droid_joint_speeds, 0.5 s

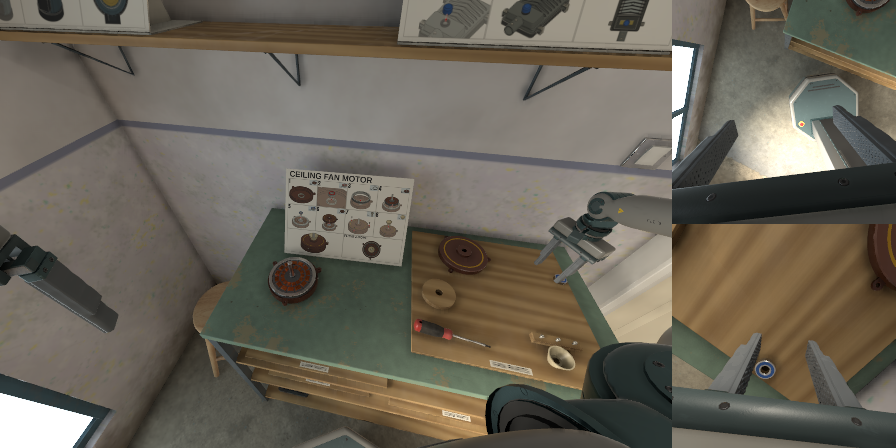R joints 62 87 -94 69 -78 60 -114, 381 -801 930, 0 1 -100, 100 5 0, 60. L joints 102 61 -69 141 -61 104 -95, 356 282 1278, 0 0 -100, 0 -100 0, 128. Torso joints 864. Base. Camera 132 -26 1592, 68 -21 -70, -29 -96 0

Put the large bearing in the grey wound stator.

[-0.17, -0.15, 0.00, -0.50, 0.32, -0.03, -0.41, 0.53, 0.00, 0.01, 0.00, 0.00, 0.00, 0.00, 0.00, 0.00, 0.000, 0.000, 0.000, 0.000]
